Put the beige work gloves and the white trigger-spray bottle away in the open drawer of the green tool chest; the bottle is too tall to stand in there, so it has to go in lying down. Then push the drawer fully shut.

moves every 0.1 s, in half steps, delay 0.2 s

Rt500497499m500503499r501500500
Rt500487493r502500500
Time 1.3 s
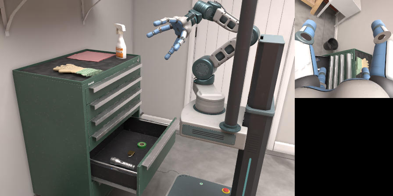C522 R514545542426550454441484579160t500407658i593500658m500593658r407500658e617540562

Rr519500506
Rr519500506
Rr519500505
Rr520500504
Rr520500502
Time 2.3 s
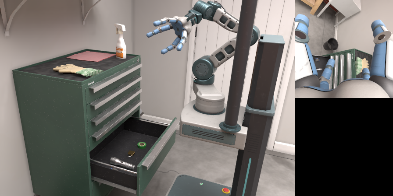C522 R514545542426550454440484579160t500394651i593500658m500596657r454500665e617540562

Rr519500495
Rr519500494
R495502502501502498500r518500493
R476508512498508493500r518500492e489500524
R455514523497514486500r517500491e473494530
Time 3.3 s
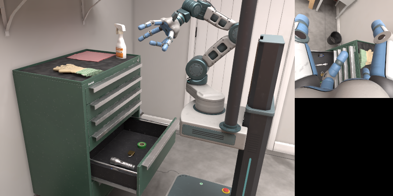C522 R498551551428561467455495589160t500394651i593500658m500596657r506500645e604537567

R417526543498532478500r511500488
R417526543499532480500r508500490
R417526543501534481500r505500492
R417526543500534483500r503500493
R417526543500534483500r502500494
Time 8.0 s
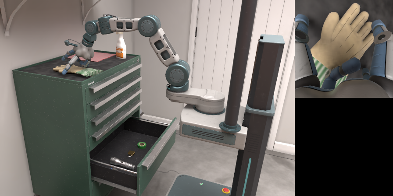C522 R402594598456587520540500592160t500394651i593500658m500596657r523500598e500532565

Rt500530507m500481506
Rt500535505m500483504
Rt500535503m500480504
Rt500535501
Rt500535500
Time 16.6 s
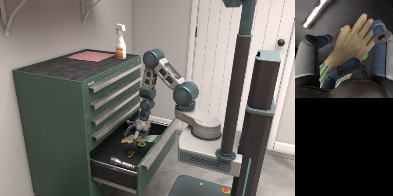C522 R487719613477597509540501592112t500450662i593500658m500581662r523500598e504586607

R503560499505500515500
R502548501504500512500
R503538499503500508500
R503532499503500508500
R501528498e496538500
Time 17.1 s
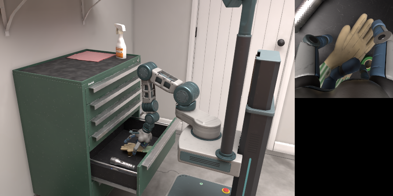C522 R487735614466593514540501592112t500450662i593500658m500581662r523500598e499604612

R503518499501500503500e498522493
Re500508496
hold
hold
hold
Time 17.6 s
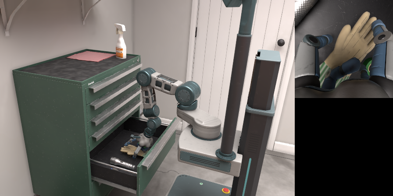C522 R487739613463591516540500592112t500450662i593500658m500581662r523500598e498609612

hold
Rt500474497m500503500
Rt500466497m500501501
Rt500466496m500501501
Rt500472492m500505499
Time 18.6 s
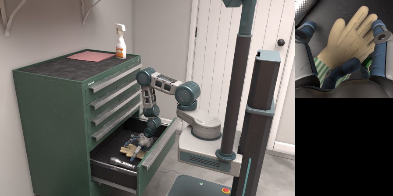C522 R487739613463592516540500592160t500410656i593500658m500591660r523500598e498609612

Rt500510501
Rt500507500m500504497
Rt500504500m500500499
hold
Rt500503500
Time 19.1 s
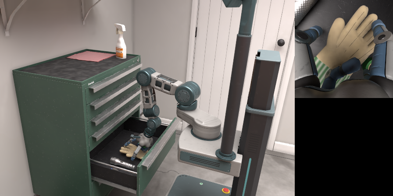C522 R487739613463592516540500592159t500424657i593500658m500601654r523500598e498609612

R499484502500502500500t500504500i480500500m500473503r468500545
R499458504500504500500r408500560
R502438507497506501500t500503500m500477501r418500551
R506430511495508502500t500506501m500480501r431500520
R515426523489510506500t500502500m500492500r460500501
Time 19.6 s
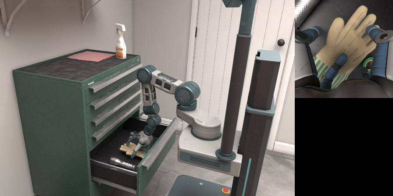C522 R487732614463591516542501591134t500426657i575500658m500579657r464500656e500601612

R524420537485514511500t500499500m500499500r481500499
R534416552479516515500r492500499
R541414559475516520500
R546414565473516524500
R546414565473516524500
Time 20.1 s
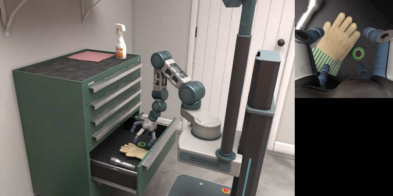C522 R494711624455589508552519583126t500427657i573500658m500572657r427500657e528582622

R542410563476516523500
R540406558479516522500
R534402550485512518500
R527396541490510513500
R521392534494508510500
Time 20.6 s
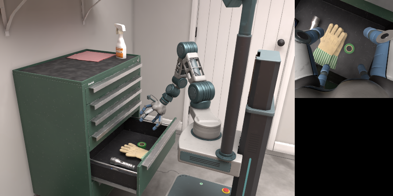C522 R504687638439579500557544569126t500427657i573500658m500572657r427500657e561569623

R517390528496508509500
R513388527499508508500e551462425
R514388525502508507500e546470426
R514388525501506509500e539478432
R514388525501506509500
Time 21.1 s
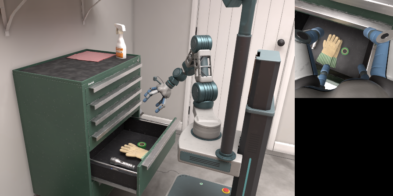C522 R509657646433574503558550564126t500427657i573500658m500572657r427500657e575558604

R514388525499506508500
R514388525500506506500
R513388527502508507500
R513388527501508509500
R514388525501506509500
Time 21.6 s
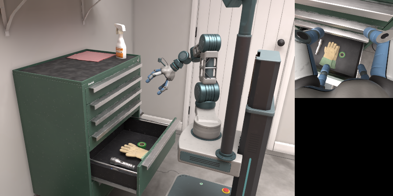C522 R512631651429571507559553561126t500427657i573500658m500572657r427500657e580555592

R513388527499506508500
R511388528501506509500
R505390530500506511500
R493396536502506516500e519506540
R474404546505504526500e525510551
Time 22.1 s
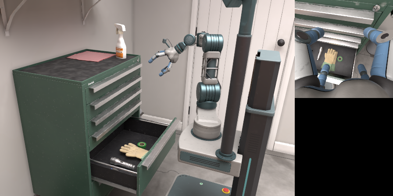C522 R516599659425565513559557558126t500427657i573500658m500572657r427500657e583555591

R455414555507500533500e515512560
R438424560507498537500e498514561
R428434564508500540500e484518558
R425438565510500540500
R422448562512498541500
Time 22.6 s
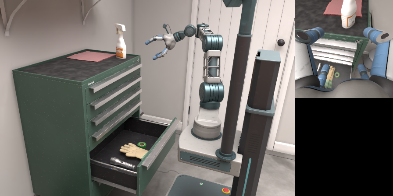C522 R504576673411543517544567560126t500427657i573500658m500572657r427500657e585559605

R418466556512498541500
R421490544510500536500
R431514529509500527500
R452522513506500517500
R474514505
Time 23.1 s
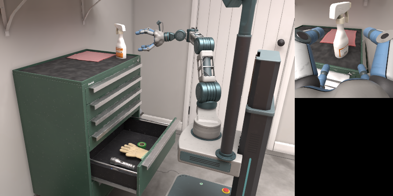C522 R485569685402513518522571567126t500427657i573500658m500572657r427500657e577564617

hold
hold
hold
R481514493t500498500i502500500m500502500r498500500
R459528488
R443532491r499500500
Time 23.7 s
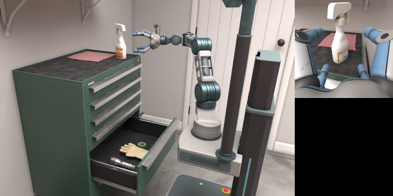C522 R482571686402509519519571568126t500427657i573500658m500572657r427500657e575564617

R441526498
R447520503
R453514505
R461508506
R466504506
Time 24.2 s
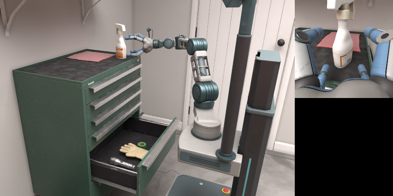C522 R469578684402509518519571568130t500425657i575500658m500574657r425500657e568565618

R468504505
R470504505
R468504505
R470502505
R481500504
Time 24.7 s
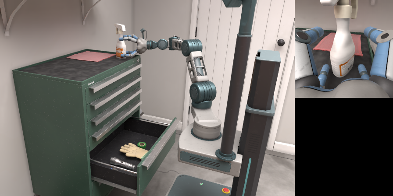C522 R459579686402509518519571568130t500425657i575500658m500574657r425500657e560568621

R493500502
hold
hold
hold
hold
Rt500505500i496500500m500494500r506500500
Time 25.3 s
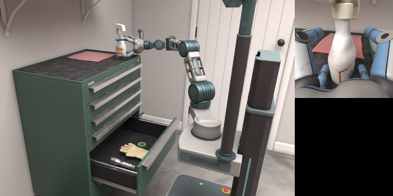C522 R456580687402509518519571568130t500425657i575500658m500574657r426500657e558569622

hold
Rt500505500i496500500m500494500
Rt500505500i496500500m500494500r506500500
Rt500505500i496500500m500494500r506500500
Rt500505500i496500500m500494500r506500500
Rt500505500i496500500m500494500r506500500
Rt500505500i495500500m500494500r505500500
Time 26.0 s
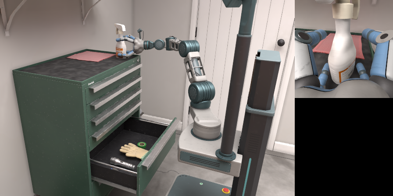C522 R456580687402509518519571568110t500435657i568500658m500564657r435500657e558569622

Rt500505500m500494500r505500500
Rt500505500i495500500m500495500r505500500
Rt500505500i495500500m500495500r505500500
Rt500505500i495500500m500495500r501500500
Rt500505500i495500500m500500501
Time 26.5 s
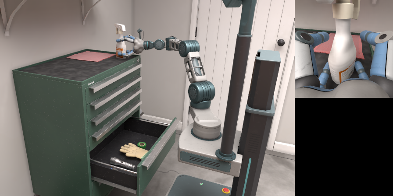C522 R456580687402509518519571568095t500442657i562500658m500557657r442500657e558569622

Rt500505500i495500500r499500500
Rt500505500i495500500m500501500
Rt500505500i495500500
Rt500505500i495500500
Rt500505500i495500500
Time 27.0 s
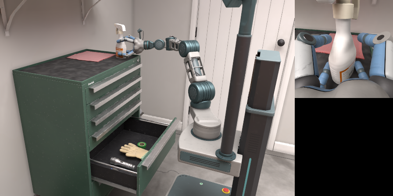C522 R456580687402509518519571568088t500450657i555500658m500557658r441500657e558569622

Rt500505500i495500500
Rt500505500i495500500
Rt500505500i495500500
Rt500505500i495500500
Rt500505500i495500500
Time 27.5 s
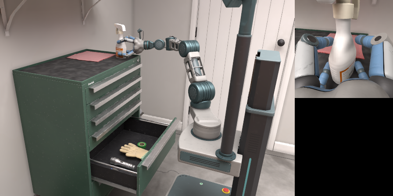C522 R456580687402509518519571568080t500458657i548500658m500557657r441500657e558569622

Rt500499500i494500500
Ri494500500
Rt500507498i490500497m500489499r511500499
Rt500521493i473500490m500470494r531500494
Rt500532487i458500480m500454485r546500486
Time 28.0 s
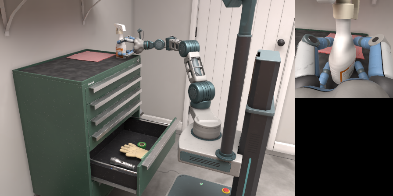C522 R456579687402509518519571568077t500459657i543500658m500555657r442500657e558569622

Rt500531486i454500476m500453482r545500484
Rt500525488i456500476m500456481r533500487
Rr532500488
Rm501456481
Rt500524489m501456481
Rm502456481
R504490500m502456481
R511466498m503456481
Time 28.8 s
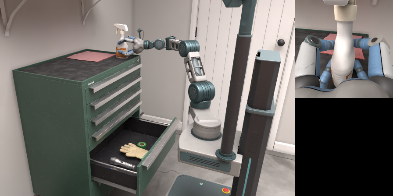C522 R455579687402509518519570568062t500468655i539500657m500548657r457500656e558569622

R523444492501502498500m503456481
R538438480501506492500m503456481
R553448474498512482500m504456481
R568460469497518475500m504456481
R576468465498520471500m504456481
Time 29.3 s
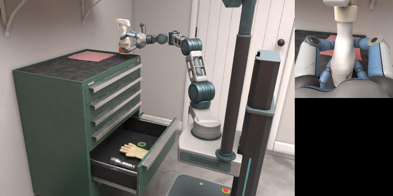C522 R463569684404516523527570567061t500468655i538500657m500548657r456500656e563563615

R577474461497522469500m505456481e542470424
R577482463496522466500m505456481
R579488462497520469500i456500475m505456481
R582498461497520469500t501523490m505456481
R586506461495522468500m505456481
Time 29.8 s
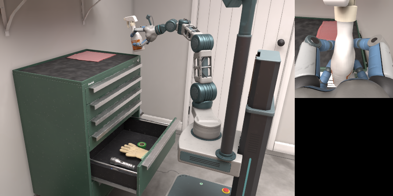C522 R483564675418542539557560556061t500468655i538500657m500548657r456500656e573556595

R589514459496522466500t501523490m505456481r531500489
R589524458498520467500t501523490m506456481
R592532456498520467500t501523490m506456481
R591538458496520466500t501523490m506456481
R579552462495518468500t501523490m506456480
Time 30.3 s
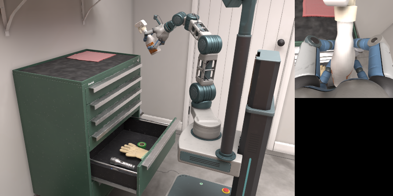C522 R505569665439561550579544543061t500468655i538500657m500548657r456500656e577555580

R564570469495516468500t501523490m506456480r530500489
R542588475495512470500t501523490m506456480
R521600485493506474500t501523490i456500474m507456480
R507608492494504476500t501523490m507456480
R502610494495502479500t501523490m507456480
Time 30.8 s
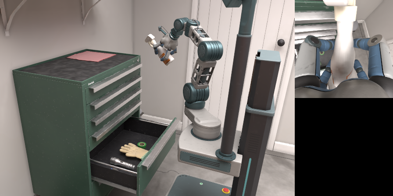C522 R523590657466577553593521529061t500468655i538500657m500548657r456500656e571560559

R500608494495502479500t501523490i457500475m507456480r529500489
R501608496495502479500t501523490m507456480r529500490
R500608496495502479500t501522490m507456480
R500608494496502481500t501522490i456500474m508456480
R500606494496502481500t501522490m508456480r528500490
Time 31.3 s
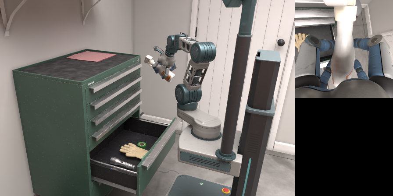C522 R523619656482585550596505527061t500468655i538500656m500548657r456500656e563559556

R500604496496502481500t501522491i456500475m508456480
R497592497496502481500t501522491m508456480
R500574496497500486500t501522491m508456480r528500491
R500548496497500490500t501522491m508457480
R499520497t501522491i455500474m509457480r527500491
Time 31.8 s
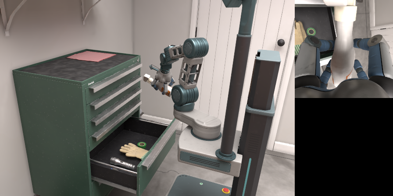C522 R524645654496588547596491525061t500467655i538500656m500548657r456500656e555556565

R498504499t501522491m509457480
Rt501522491m509457480
Rt501522491i456500474m509457480
Rt501522491m509457480r527500491
R500502500t501522491m509457480e506506500
R500516500t501522491m509457480r526500491e506520500
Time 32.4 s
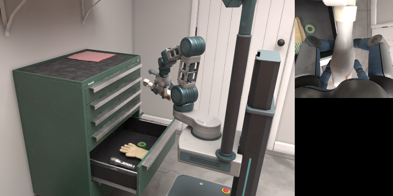C522 R524648654498588547596489525061t500467655i538500656m500547656r456500656e553556567

R501530498t501522491m510457480e503534499
R499542497t501522491m510457480e500540500
R500550500t501522491m510457480r526500492e497542503
R500548500t501522491m510457480r525500492e499544502
R501544498t501522491m510457480e501544498
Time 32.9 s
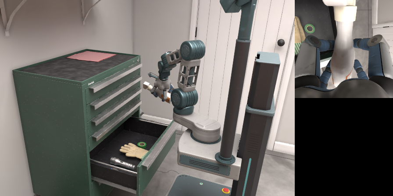C522 R524656654498588547596489525061t500467655i538500656m500547656r456500656e553564568

R501538498t501522491m510457480e501544496
R500538500t501522491m510457480e501544496
R500538500t501522491m511457480e503544497
R501540498t501522491m511457479r524500492e501544498
R501540498t501522491m511457479e501542498
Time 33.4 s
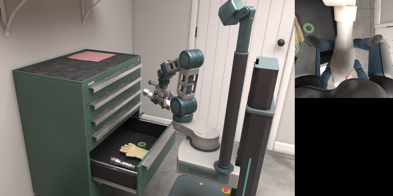C522 R524668654498588547596489525061t500467655i538500656m500547656r456500656e553575568

R500538500t501522491i455500473m511457479e501542498
R500538500t501522491m511457480e503542497
R501536498t501522491m511457480r524500493e504544495
R501528498t501522491i456500474m511457480e505544491
R500516500t501522491m512457480e504534491
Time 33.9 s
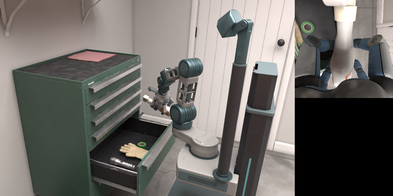C522 R524678654498588547596489525061t500467655i538500656m500547656r456500656e553584568

Rt501522492m512457480
Rt501522492m512457480
Rt501522491i455499473m512458480r523499493
Rt501522491m512458480
Rt501522491i456499474m512458480
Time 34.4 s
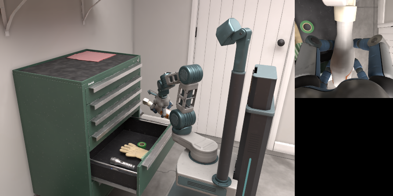C522 R524682654498588547596489525061t500467655i538500656m500547656r455500656e554591567

R498500499t501522490i456499474m512458480
R490518503t501522491i456499474m512458480r524499493
R477540508t501522491i456499474m512458480r524499493
R471560514t501522490i456499474m512458480
R469570514501500498500t501522490i456499474m512458480r524499492
R477578510497500492500t501522490i456499474m512458480r524499492
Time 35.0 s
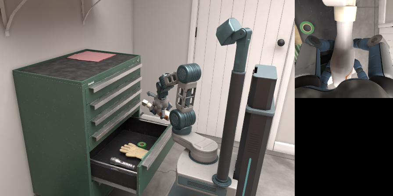C522 R521688656498588547596489525061t500467655i538500656m500547656r455500656e548590575

R486582508494498487500t501522490i456499474m512458480r524499492
R496582505494498483500t501522490i456499474m512458480r524499492
R499580502493500480500t501522490i456499474m512458480r524499492
R502578501492500482500t501522490i456499474m512458480r524499492
R502578501493500484500t501522490i456499474m512458480r524499492
